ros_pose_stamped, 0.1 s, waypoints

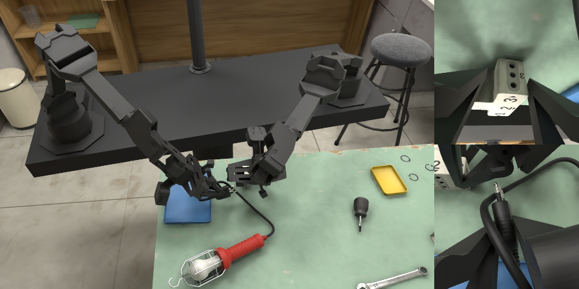R 431 -48 52, 16 64 -75, 95 9 28, 13. L 390 38 27, -50 -13 -86, -4 -98 17, 38. Camera 933 -122 760, -68 10 -72, 19 98 -4
right_pose: {position: {x: 0.4311, y: -0.0479, z: 0.0520}, orientation: {x: -0.594, y: -0.723, z: -0.320, w: 0.150}}
right_gripper: {position: 0.0130}
left_pose: {position: {x: 0.3896, y: 0.0382, z: 0.0268}, orientation: {x: 0.963, y: -0.043, z: -0.256, w: 0.077}}
left_gripper: {position: 0.0383}

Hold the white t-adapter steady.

right_pose: {position: {x: 0.4312, y: -0.0479, z: 0.0518}, orientation: {x: -0.593, y: -0.724, z: -0.320, w: 0.150}}
right_gripper: {position: 0.0031}
left_pose: {position: {x: 0.3882, y: 0.0381, z: 0.0236}, orientation: {x: 0.962, y: -0.044, z: -0.258, w: 0.078}}
